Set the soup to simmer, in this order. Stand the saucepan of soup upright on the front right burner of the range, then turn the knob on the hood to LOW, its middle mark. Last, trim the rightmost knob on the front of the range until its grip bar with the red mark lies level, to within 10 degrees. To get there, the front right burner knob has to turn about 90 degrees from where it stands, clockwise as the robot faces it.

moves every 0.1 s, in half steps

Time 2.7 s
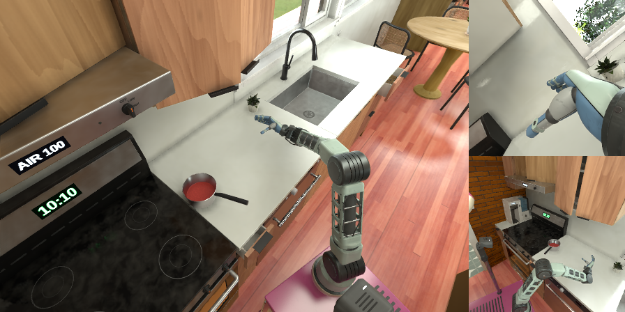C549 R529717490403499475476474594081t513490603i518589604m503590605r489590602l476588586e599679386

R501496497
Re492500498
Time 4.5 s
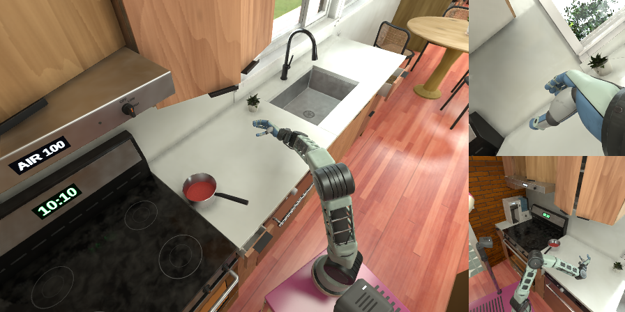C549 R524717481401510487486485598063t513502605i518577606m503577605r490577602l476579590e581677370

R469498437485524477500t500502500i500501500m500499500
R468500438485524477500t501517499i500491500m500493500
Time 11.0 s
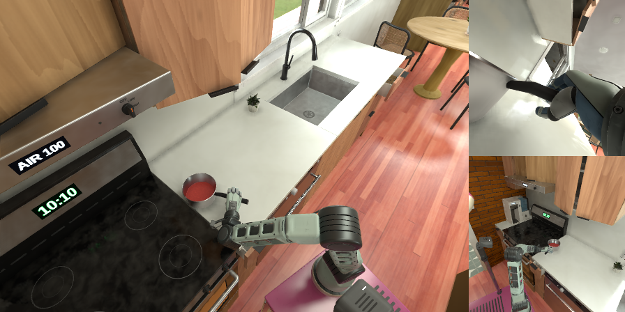C549 R491741401495558582516420558016t513523604i518552605m503552606r490553602l476551592e574674327

Rt500504500i500495500m500494500r500495500l500495500
Rt500504500i500495500m500494500r500495500l501495500
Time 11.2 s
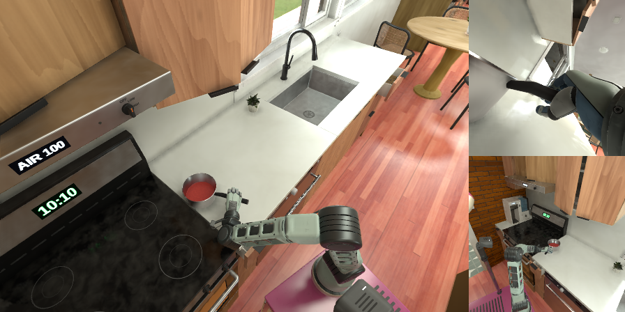C549 R491741401495558582516420558012t513525604i518550605m503550606r490550602l476549592e574674327

Rt500505500i500495500m500494500r500495500l501495500
Rt500505500i500495500m500494500r500494500
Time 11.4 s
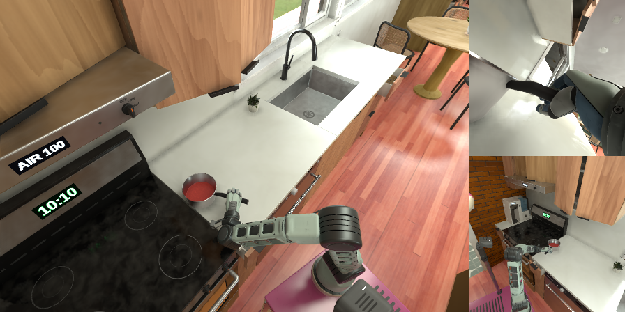C549 R491741401495558582516420558006t513527604i518547606m503546606r490547602l477546592e574674327

R502496499503500505500t500505500i500495500r500495500
R502492499505500509500t500505500
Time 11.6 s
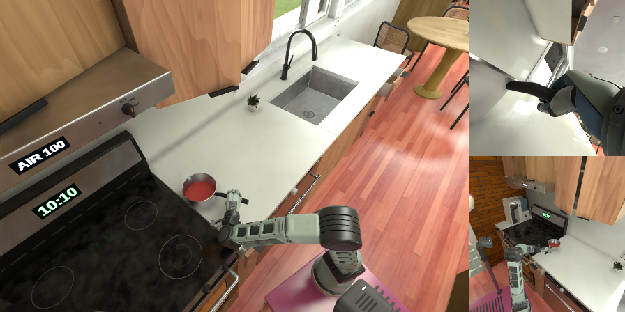C549 R491741401494557582517420557000t513531605i518544606m503542606r490543603l477544592e574674327

R502484499506500510500t500505500
R502476499506500510500t500505498i500496499m500498499r500495500l500496500
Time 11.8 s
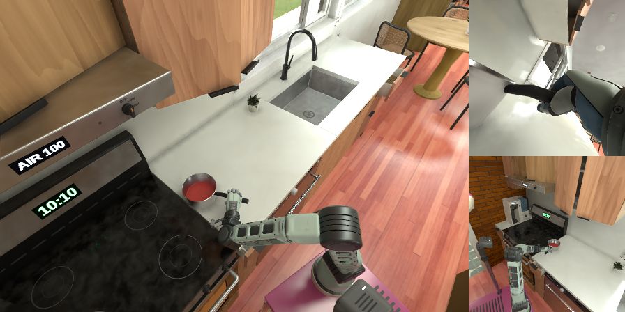C549 R491739401492555583520419555001t511529606i518542605m503542606r490542602l477544592e574674327

R502464499505500509500t503521491i499489495m500494497
R502458499t507537479i498482490m501490494
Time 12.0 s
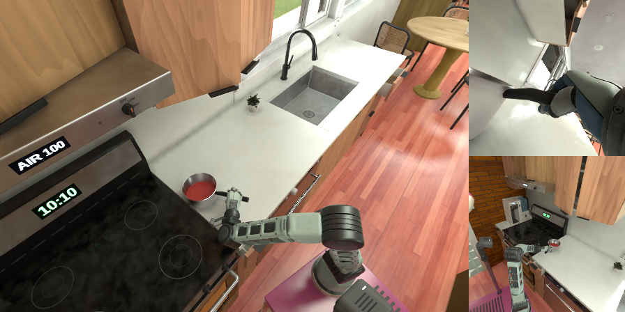C549 R491736401492554584521419554000t509529604i517535603m503538604r489539603l476541592e575674327

R503460496500500504500t510545469i498480487m501489493l501497499
R503464496i498486490
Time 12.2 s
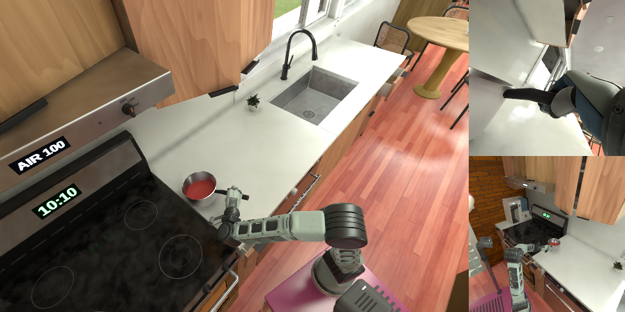C549 R491732401492554584520419555000t509533603i517532601m503538603r490538603l476539592e577673328

Rt511541472
R502488499502500508500t511539474
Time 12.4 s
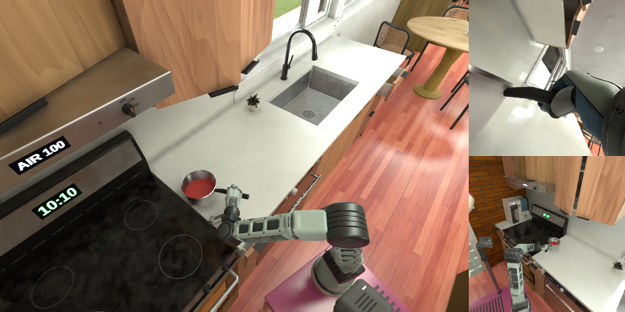C549 R491731401492554584520419555000t509533602i517531600m504539604r490538602l476539591e579673329

R503488496
R503488496501500511500i499488492
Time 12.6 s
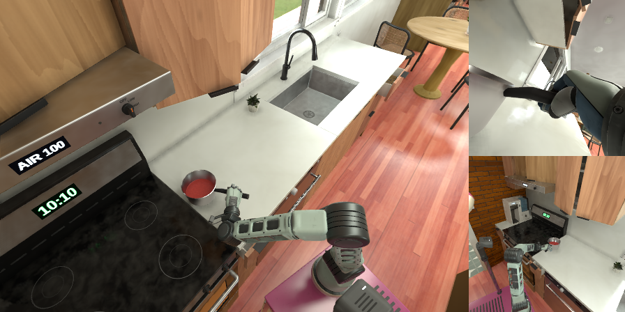C549 R491731401492554584520419554000t509533603i517531600m504539604r490538602l476539591e579673329

hold
R501494497501500511500
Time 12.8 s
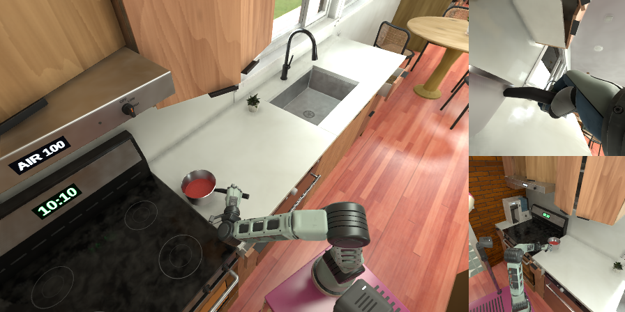C549 R491730401492554584521419554000t509533603i517531601m504539604r490538602l476539591e579673329

hold
R503492496501500511500l502499500
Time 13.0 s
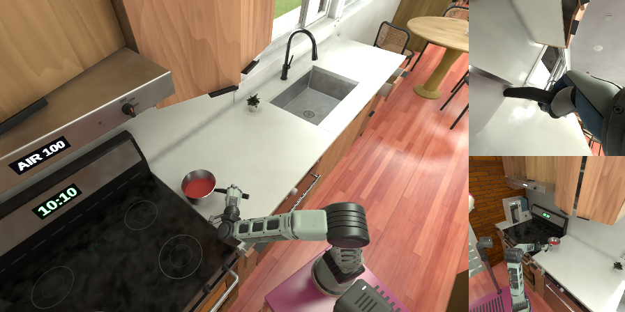C549 R491731401491554584522419554000t509533603i516531601m504539604r490538602l476539591e579673329

Rt510539474
hold
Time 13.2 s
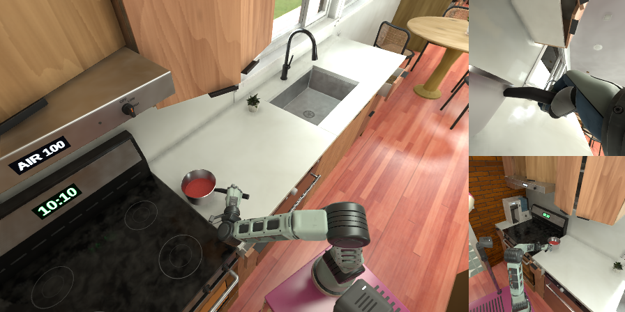C549 R491730401491554584522419554000t509533603i516531601m504539604r490538602l476539592e579673329

hold
R501492493503496510500l503499499
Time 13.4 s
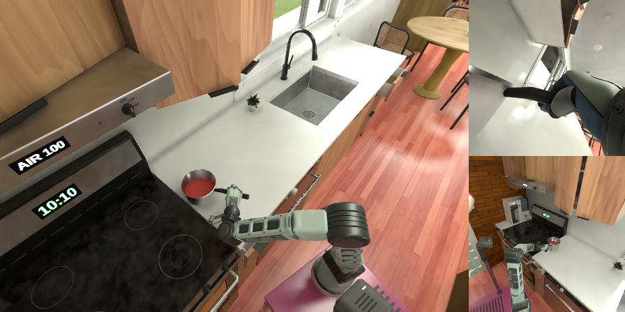C549 R491730401490554584522419554000t508533603i516531601m504539604r490538602l476539592e579673329

R499490487503492510500
R499484478501486511500
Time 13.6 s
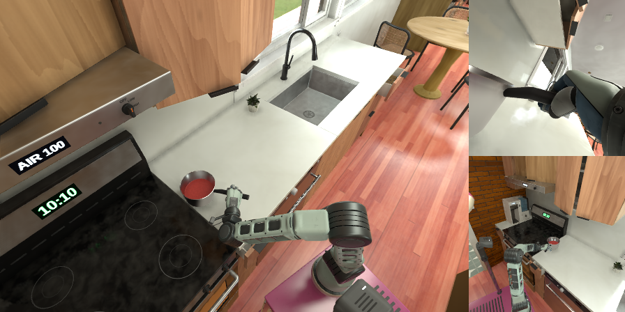C549 R490730400488553584521419554000t508533603i516531601m504539604r490538602l477538591e580672329

R497482470501482511500l501500500
R490484462501476511500
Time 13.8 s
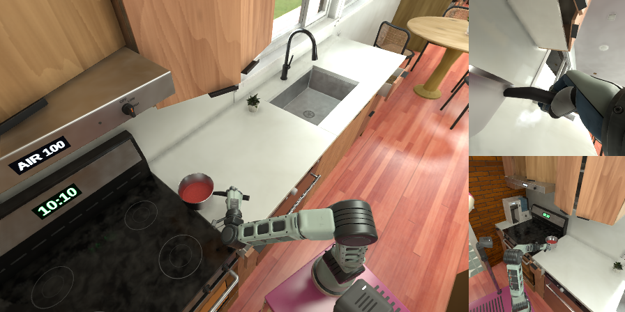C549 R489729396480553583517419556000t508533602i516531601m504539604r490538602l476538591e583671330

R485486456500472509500
R482488451500470509500
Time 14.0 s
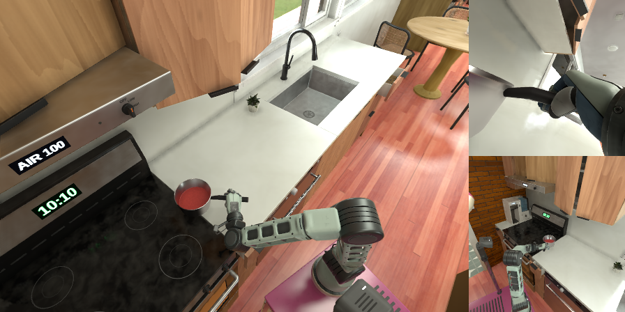C549 R487728393473553581513419557000t508533602i516531601m504539604r490538602l476538591e587670330

R477490451500468509500
R474492450500466509500i499488491
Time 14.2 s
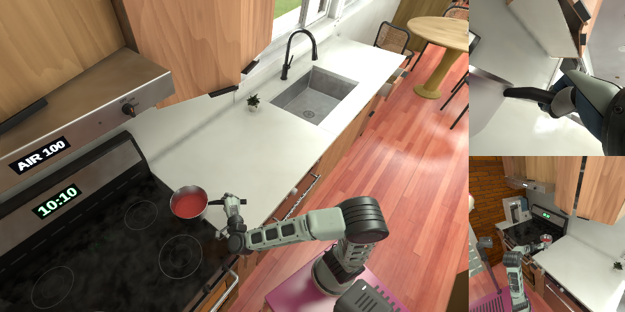C549 R483728386461552576505419558000t508533602i516531600m504539604r490538602l476538591e590669331

R474494448500468509500
R474496450499468507500
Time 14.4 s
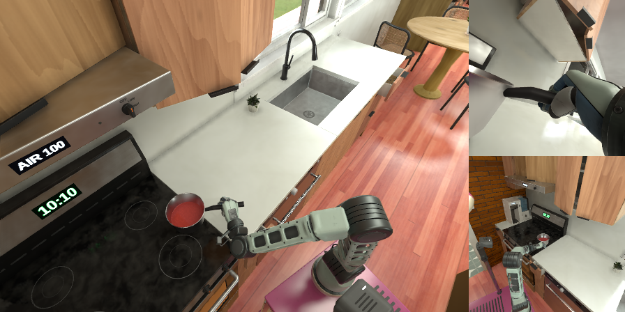C549 R480728381452552571498418558000t508533602i516531600m504539604r490538602l476538591e592669332

R472496449499468507500
R473494451498468508500i499489492
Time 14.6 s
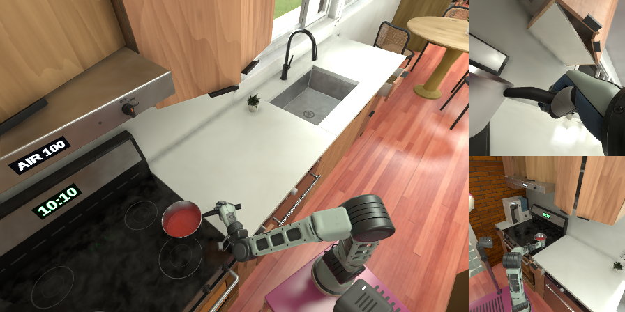C549 R477728377446552567492418557000t508533602i516531600m504539604r490538602l476539591e594669332

R473496451498468508500
R473500451498468508500
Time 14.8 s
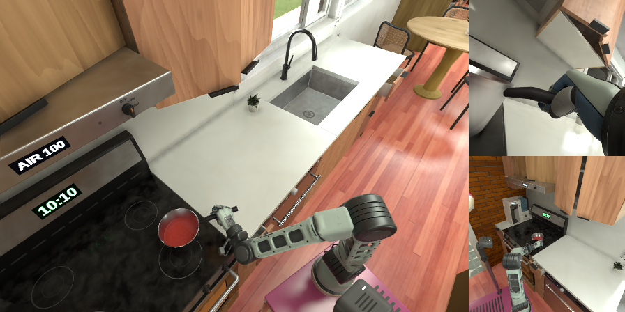C549 R472728370437551558484418555000t508533602i516531600m504539604r490538602l476539591e595669332

R474506453497468506500
R478514460497472506500
